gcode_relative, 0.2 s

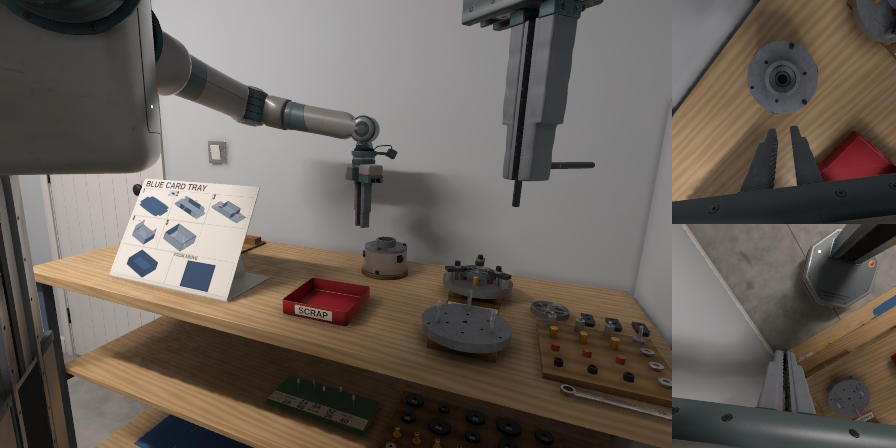R 426 -358 370, 0 0 -100, -6 100 0, 4. L 625 381 158, -1 0 -100, 9 -100 0, 20. Base. Camera 167 -599 390, 35 91 -21, 93 -36 1

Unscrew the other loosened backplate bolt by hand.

T1 G91 G1 X0.0 Y0.0 Z0.0 A0.0 B0.0 C0.0 S0.0
T2 G91 G1 X18.3 Y-18.9 Z-14.8 A0.2 B0.0 C-12.0 S19.7
